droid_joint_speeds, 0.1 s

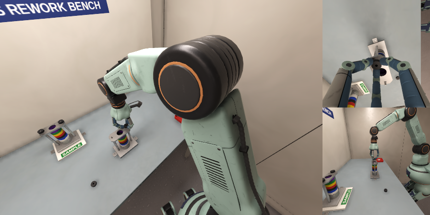R joints -22 19 95 -4 58 -126, 455 183 1024, 1 0 -100, -86 51 -1, 19, tips 0 -17 146, 15 9 146, -15 9 146. Torso joints 263. Base. Camera 47 175 1515, 64 -31 -70, -43 -90 0

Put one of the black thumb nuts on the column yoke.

[0.00, 0.03, 0.02, 0.00, -0.05, 0.00, 0.97, 0.000, 0.000, 0.000, 0.000, 0.000, 0.000, 0.000, 0.000, 0.000, 0.000, 0.000, 0.000, 0.00]
